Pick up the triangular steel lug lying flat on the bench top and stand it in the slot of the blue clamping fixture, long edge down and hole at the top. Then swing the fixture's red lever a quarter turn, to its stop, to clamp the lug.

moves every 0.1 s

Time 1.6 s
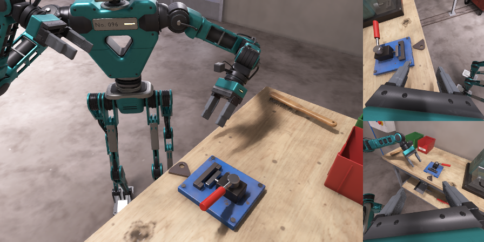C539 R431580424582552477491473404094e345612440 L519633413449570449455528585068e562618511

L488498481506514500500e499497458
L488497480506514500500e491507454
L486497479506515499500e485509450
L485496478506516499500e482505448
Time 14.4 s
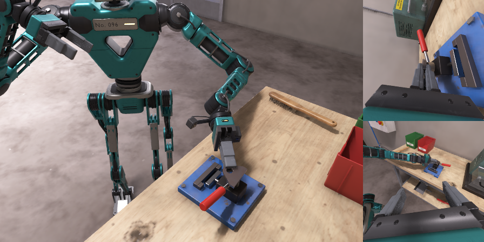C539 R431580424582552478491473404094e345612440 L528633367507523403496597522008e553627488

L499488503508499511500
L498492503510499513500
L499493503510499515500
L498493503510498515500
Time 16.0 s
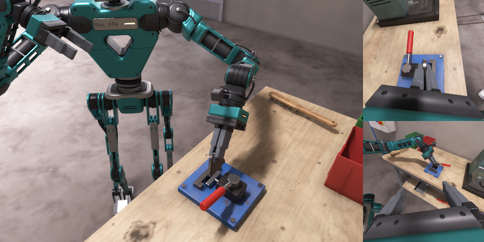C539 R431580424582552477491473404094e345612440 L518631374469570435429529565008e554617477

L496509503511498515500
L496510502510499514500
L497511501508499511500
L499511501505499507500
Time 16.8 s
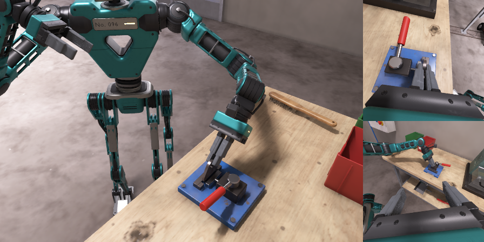C539 R431580424582552477491473404094e345612440 L517637375454571446424500565008e551619475

hold
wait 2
L501500501
L501502502499500501500
L501504501499500502500
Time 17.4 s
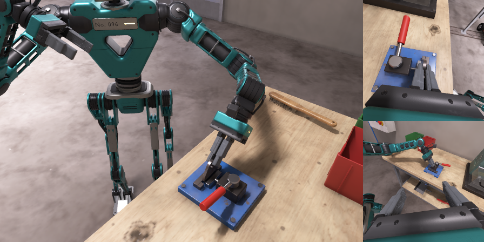C539 R431580424582552477491473404094e345612440 L517638376453570446424500565008e552620476

L501504500499500502500
L500504500
L499505500
L499505500
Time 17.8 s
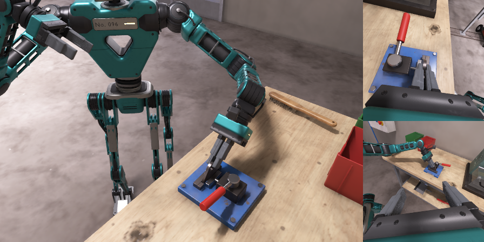C539 R431580424582552477491473404094e345612440 L517640376452569445424499565008e551621476

L500506500
L500506500
L500505500
L500505500
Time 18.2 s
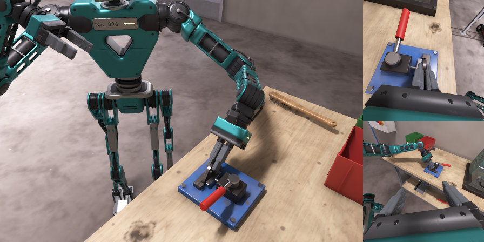C539 R431580424582552477491473404094e345612440 L517643376452569445424499565008e551622477

hold
hold
L500502500501500499514
hold
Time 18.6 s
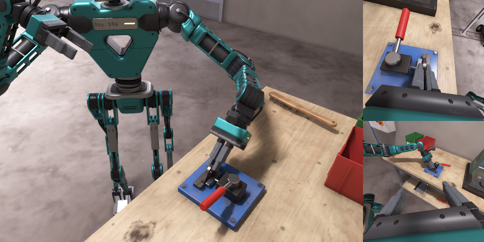C539 R431580424582552477491473404094e345612440 L517643376453569445424500565010e551622477

hold
L501500500500500500500
L500499500500500500540
L501493500500497500540e504495502
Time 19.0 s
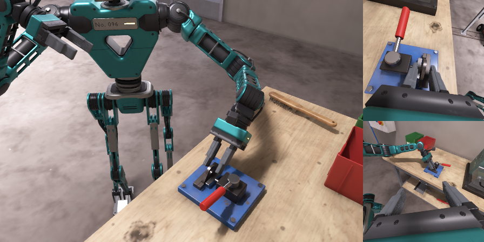C539 R431580424582552477491473404094e345612440 L517643376453569445424499565035e551622477

L501483499499494500540
L501473494499490501535
L499467486499486501500
L498470475498484500500
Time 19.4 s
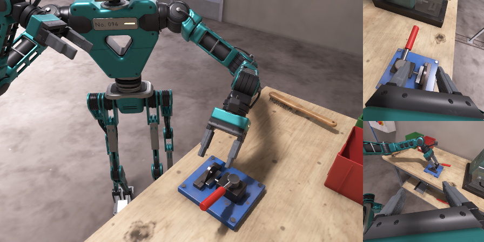C539 R431580424582552477491473404094e345612440 L517631371463568436414500550071e552618475

L497480463498484500500e480499470
L497491457498484501500e461515463
L498500456498483501500e447524462
L500510462499485500500e452518471
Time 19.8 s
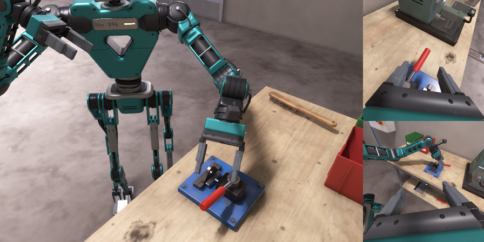C539 R431580424582552477491473404094e345612440 L516628353478566428404500528074e537623460

L502516470499489500500e467509481
L504517479499493500500e478506490
L504515487e483505494
L502510493e488504497
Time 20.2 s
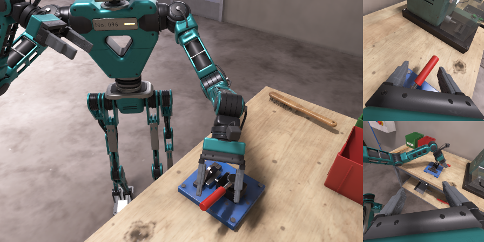C539 R431580424582552477491473404094e345612440 L517634345484565426402500520074e525625454

L501506498
hold
L500500500
hold
L502500497499499500500
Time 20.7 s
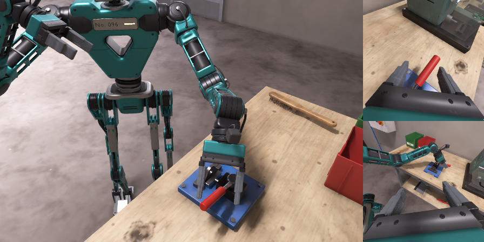C539 R431580424582552477491473404094e345612440 L517635344485565425402500520074e524626454

L506500494500497500500
L512499491500494500500e491496492
L518499487500492500500e487494490
L526499486500490500500e487491488
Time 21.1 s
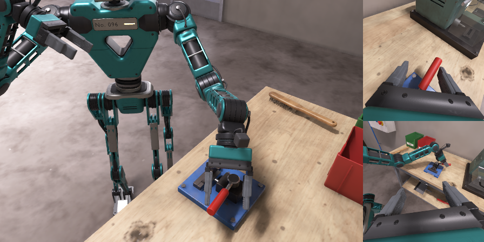C539 R431580424582552477491473404094e345612440 L523635340491565425401500511075e521624451

L532499487499488500500e488490489
L536499491499487500500e490491491
L537500497500486500500e492493493
L537500502500485500500e493497496
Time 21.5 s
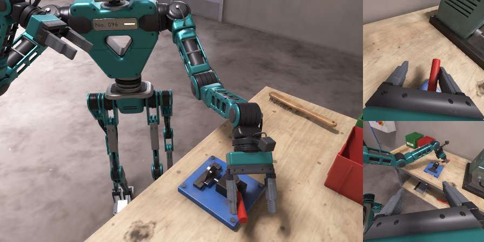C539 R431580424582552477491473404094e345612440 L536635337504565424400499495075e516620447

L536500507500485499500e493501498
L534500511500485499500e494505501
L532499514500487499500e493506502
L528500515500489499500e491506501
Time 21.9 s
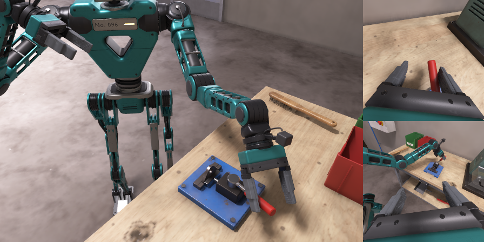C539 R431580424582552478491473404094e345612440 L550635341520565427404499473077e513621446

L522500514500491499500e491506501
L517501512500493499500e493505501
L513501510500494499500e495504501
L508502507e497503501
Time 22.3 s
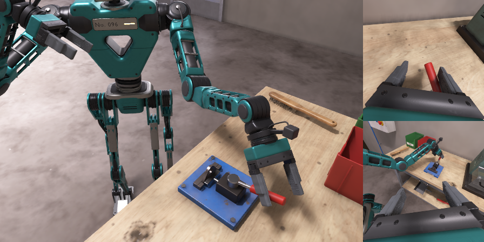C539 R431580424582552478491473404094e345612440 L555635345527564428407499464076e509623446

hold
hold
L504500504501500499518
L501492504e496498497
L497481506e488494493
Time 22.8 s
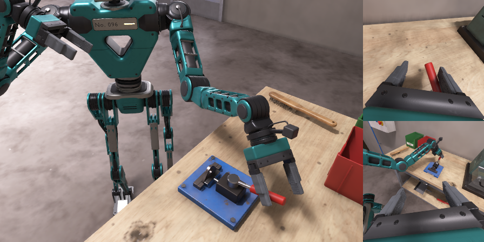C539 R431580424582552478491473404094e345612440 L555634345527564429407499464076e508623446

L490469508e479490490
L487463509e473485488
L488464513e473484489
L490467516e479487493
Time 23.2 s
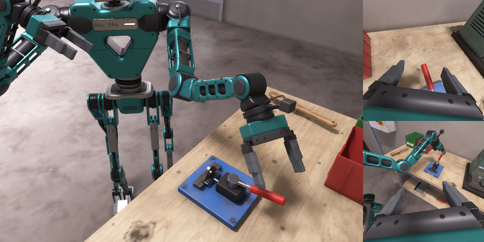C539 R431580424582552478491473404094e345612440 L551619350528564429407500464094e497618442

L492474515
L494480511
L496489506
hold
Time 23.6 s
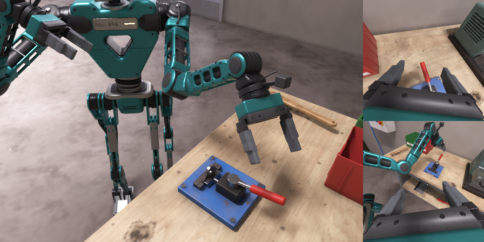C539 R431580424582552477491473404094e345612440 L549610355528564429407500464094e493615441

hold
hold
hold
hold
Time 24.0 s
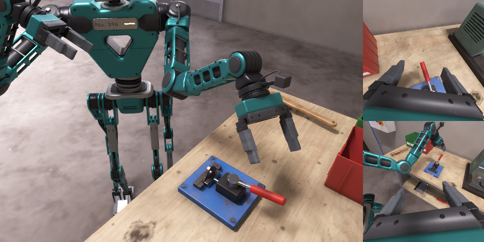C539 R431580424582552477491473404094e345612440 L549610355528565429407500464094e493615441

hold
hold
hold
